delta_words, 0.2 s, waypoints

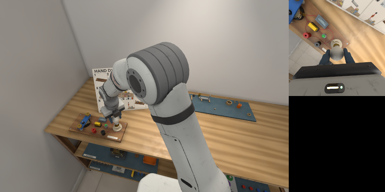R -163 614 432, -3 100 5, 80 -1 60, 43. Base. Camera 730, 0 71 71, 100 0 0

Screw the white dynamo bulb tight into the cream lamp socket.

R left 3 down 7 near 1 tipaway 0 close 4
